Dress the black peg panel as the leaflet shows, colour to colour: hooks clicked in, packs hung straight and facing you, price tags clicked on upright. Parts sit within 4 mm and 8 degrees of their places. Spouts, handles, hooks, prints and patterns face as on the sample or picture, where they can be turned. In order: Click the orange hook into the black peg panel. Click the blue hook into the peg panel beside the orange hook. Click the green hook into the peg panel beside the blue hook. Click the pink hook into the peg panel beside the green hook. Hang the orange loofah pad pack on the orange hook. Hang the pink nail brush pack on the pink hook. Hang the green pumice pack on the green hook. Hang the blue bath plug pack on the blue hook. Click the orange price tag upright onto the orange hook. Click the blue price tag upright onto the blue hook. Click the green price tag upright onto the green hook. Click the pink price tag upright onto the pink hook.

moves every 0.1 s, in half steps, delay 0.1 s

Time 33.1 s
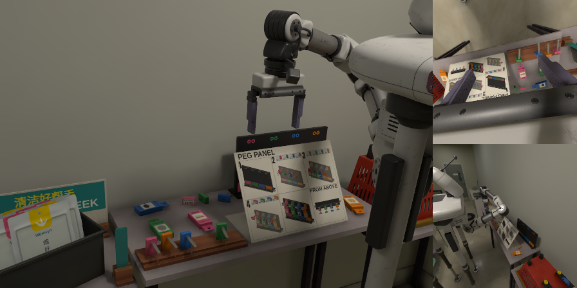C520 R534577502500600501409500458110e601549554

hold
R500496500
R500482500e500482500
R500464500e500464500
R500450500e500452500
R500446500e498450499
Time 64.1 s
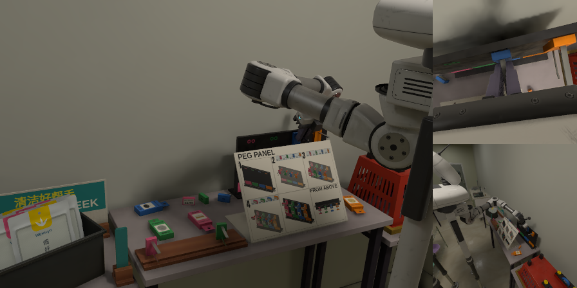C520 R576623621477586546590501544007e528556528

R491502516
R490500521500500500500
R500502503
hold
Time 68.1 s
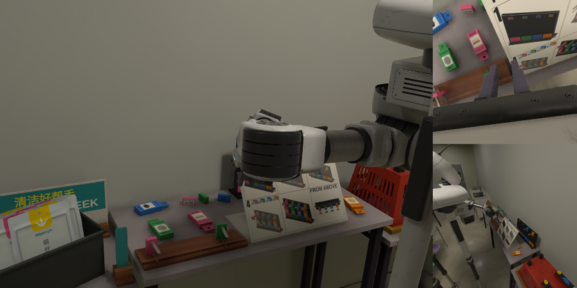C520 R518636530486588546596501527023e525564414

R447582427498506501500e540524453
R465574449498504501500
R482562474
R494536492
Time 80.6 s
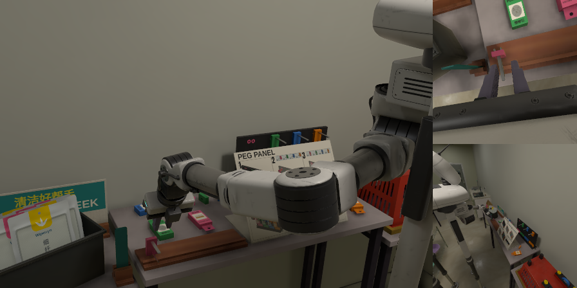C520 R466648498479587544590500543023e534578404

R497522495
hold
hold
hold
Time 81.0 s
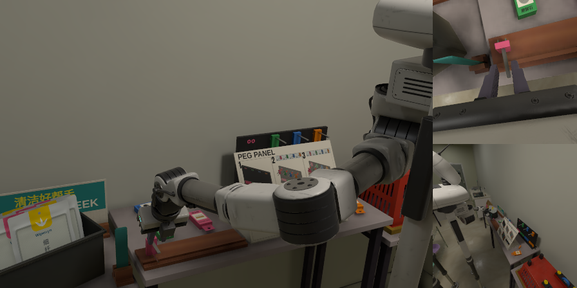C520 R465653497479588543590500543023e534579405

hold
R498502501
R496512508499500498500
R494524516
R493532522497502500500
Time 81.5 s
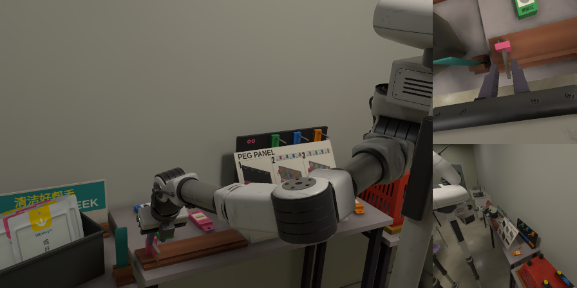C520 R464655499479588543590500543023e533580406

R492536520
R491534518
R493530515
R497518509
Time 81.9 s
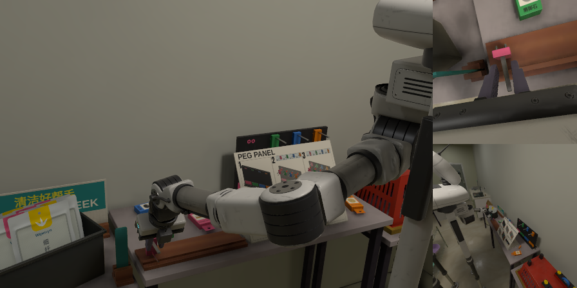C520 R463662502480588542591501542023e530584410

hold
hold
R499500498500500500477
hold
hold
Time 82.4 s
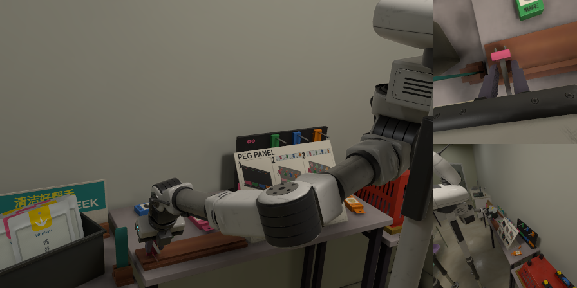C520 R462663503480588542591501542023e529584411

hold
hold
hold
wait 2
R501472502
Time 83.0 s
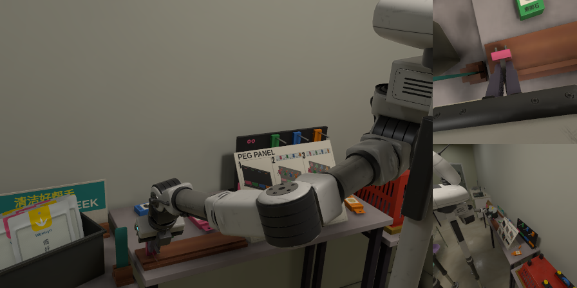C520 R462663503480588542591501542007e529584411

R505442507
R515410521
R529398538
R543396558
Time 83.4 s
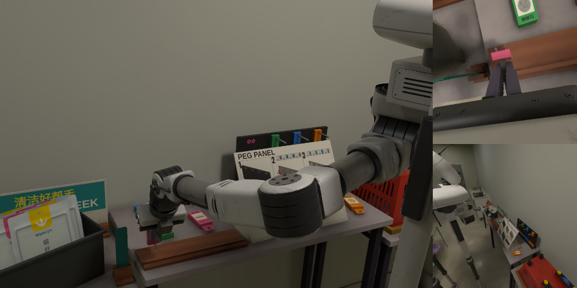C520 R465647507479588542590501543007e529575410

R552404571
R558410579
R559412581
R561418584
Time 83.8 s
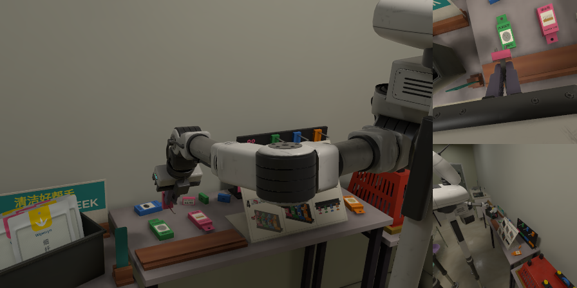C520 R475630520479588542590501543007e525563415

R563422588
R567430590503500500500
R568434591
R572442593
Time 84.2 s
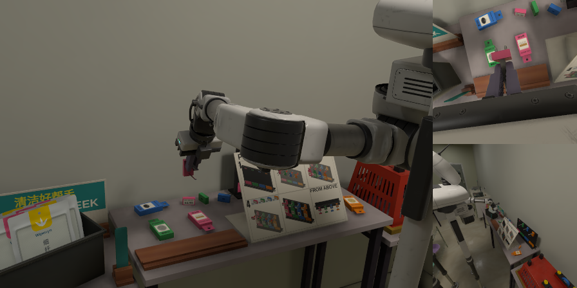C520 R488615538479588543590501543007e519553426

R578448594
R582458594
R588466592
R591478592
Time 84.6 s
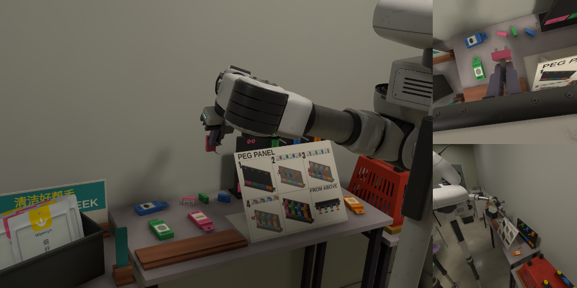C520 R504605557478587543590501543007e514544444

R593492591
R591514592500498500500
R587532593
R579550589
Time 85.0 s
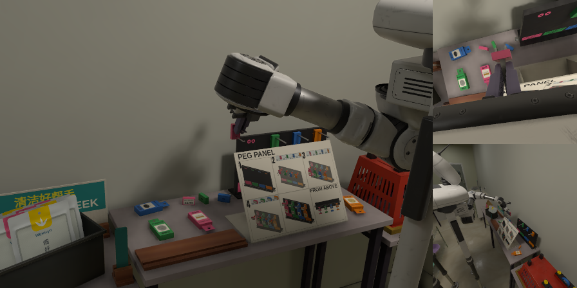C520 R525606579478587543590501544007e511541468

R570560583503500500500
R554562570
R536556555
R516552540
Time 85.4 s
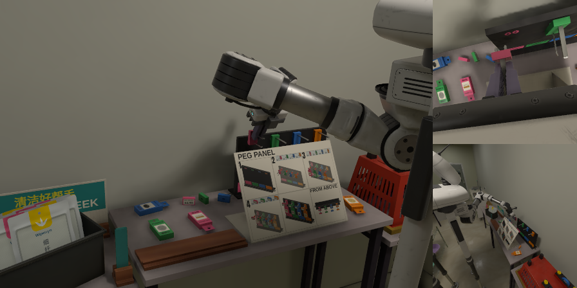C520 R536617594477587544590501544007e511547488

R501546529
R496530515
hold
hold
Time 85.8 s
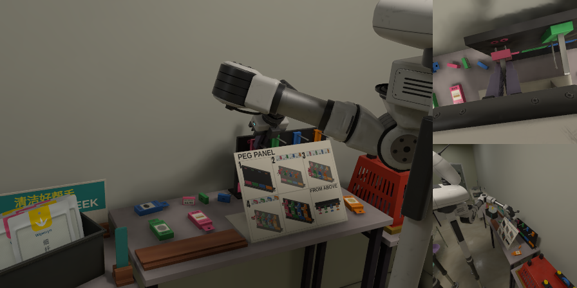C520 R537624598477587544590501544007e511551493

hold
hold
hold
R498498504
R496498505
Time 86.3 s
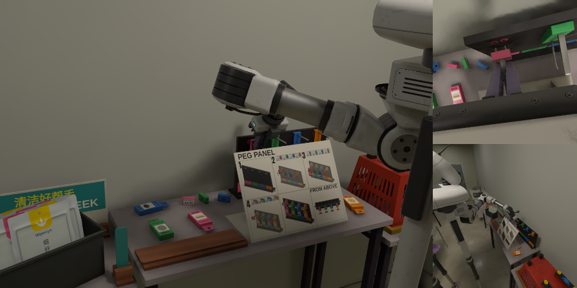C520 R537624597477587545590501544007e511551493

R498500504
R500500503
R499500506
R497500509
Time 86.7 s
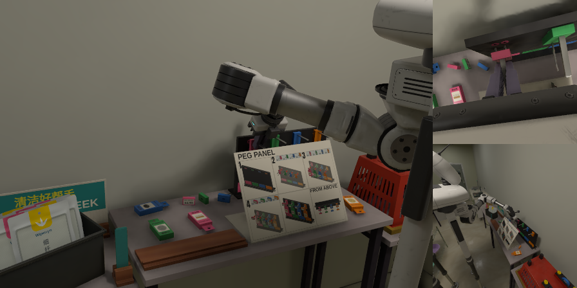C520 R536624598477587545590501544007e511551493

R495500511
R495500511
R495500511
R495500511
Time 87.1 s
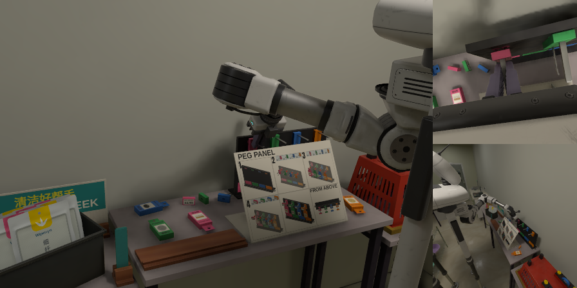C520 R535624601477587545590501544007e511552495

R494500512
R494500512
R491500516
R491500518
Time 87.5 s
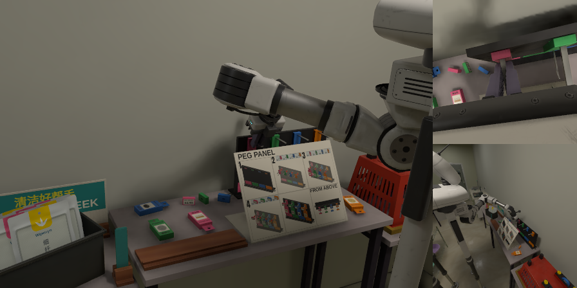C520 R535624601478587544590501544007e511552495

R499502503500500500500
R498500501
hold
hold
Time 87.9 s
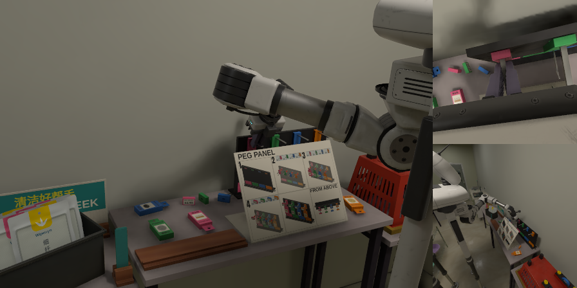C520 R535624601478587544590501544007e511552495

hold
hold
R500500500501500502500
R500500497
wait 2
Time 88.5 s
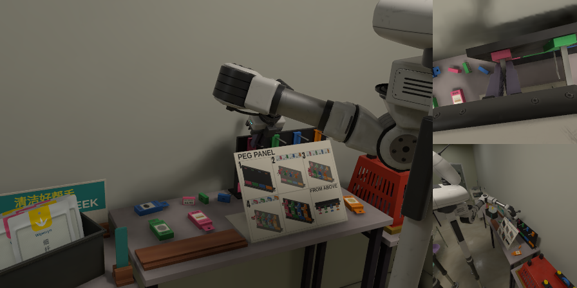C520 R535624601477587544590501544007e511552495

R500500500500500500500
hold
hold
hold
R500500500500500500516
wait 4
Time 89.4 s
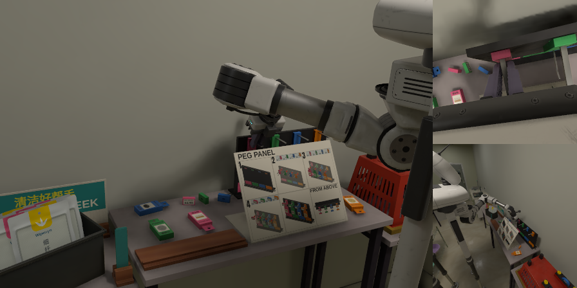C520 R535624601477587544590501544023e511552495

hold
R500498497
R505480487
R513454474500504500525
R529432461492522499500
